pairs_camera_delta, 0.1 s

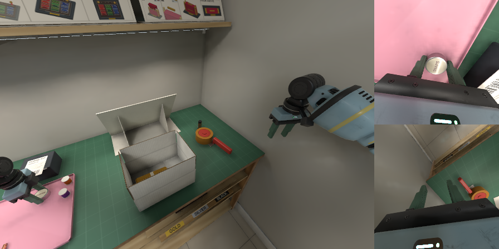R 371 39 565, 0 76 65, -99 9 -10, 50. L -633 304 593, 8 75 66, -51 -54 67, 50. Base. Camera 627, 0 -78 -62

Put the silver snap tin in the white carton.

L: position x=+1 y=-10 z=-8 rotation rx=+0.0 ry=+0.0 rz=+0.0 grip=-10 | base forward=+0 left=+0 turn_left=+0.0
